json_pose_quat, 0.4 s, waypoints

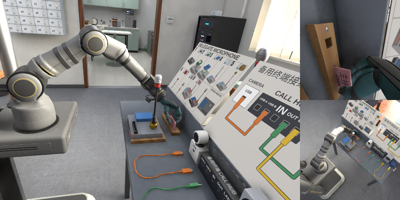R 615 14 841, 0 -67 -74, 100 0 0, 18, tips 13 24 105, 20 55 106, 5 55 105. Base. Camera 331 -649 1266, 22 88 -42, 98 -20 8
{"arm": {"position": [0.615, 0.014, 0.841], "rotation": [0.253, 0.658, 0.662, -0.253], "gripper": 0.018, "thumb": [0.013, 0.024, 0.105], "index": [0.020, 0.055, 0.106], "middle": [0.005, 0.055, 0.105]}, "base": [0.000, 0.000, 0.000]}

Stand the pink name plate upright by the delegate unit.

{"arm": {"position": [0.615, 0.015, 0.841], "gripper": 0.004, "thumb": [0.013, 0.031, 0.104], "index": [0.020, 0.045, 0.105], "middle": [0.005, 0.047, 0.105]}}
